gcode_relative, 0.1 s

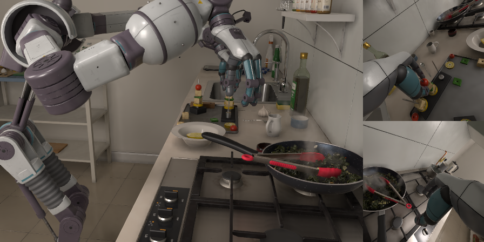R 627 -655 270, -3 -1 -100, 25 -97 1, 76, tips 21 10 153, 30 106 155, 5 106 155. L 798 9 129, -5 -5 -100, -68 73 0, 15, tips 21 -34 153, 23 -82 155, 9 -55 80. Base. Camera 355 -1470 480, 14 94 -32, 99 -15 0

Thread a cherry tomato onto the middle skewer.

T1 G91 G1 X0.0 Y0.0 Z0.0 A0.0 B0.0 C0.0 S76.5
T2 G91 G1 X0.0 Y0.0 Z0.0 A0.0 B0.0 C0.0 S19.3
T2 M100 (thumb) 0.0 1.7 0.0
T2 M100 (index) -0.5 -2.1 0.0
